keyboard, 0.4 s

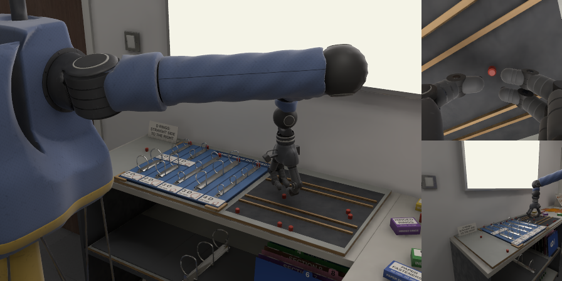R 245 779 1522, 6 100 3, -40 0 92, 22, tips 0 -23 159, 15 22 160, -15 22 160. Base. Camera 1599, 0 36 93, 100 1 0

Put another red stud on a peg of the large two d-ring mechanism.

> f12 x9 thumb 0 4 0 index 0 -5 0 middle 0 -5 0
